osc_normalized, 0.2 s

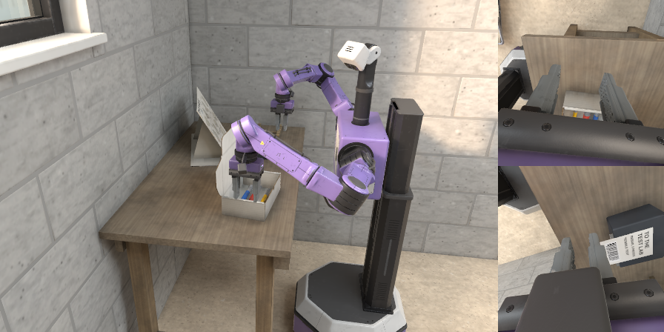R 368 -156 185, 0 0 -100, 99 -14 0, 22. L 415 474 185, 0 0 -100, 99 -14 0, 52. Base. Camera 227 1554 801, 15 -89 -43, -99 -17 0

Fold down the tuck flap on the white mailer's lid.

[0.000, 0.000, -0.028, 0.000, 0.000, 0.000, 0.53, 0.000, 0.000, -0.026, 0.000, 0.000, 0.000, -0.11, 0.000, 0.000, 0.000]
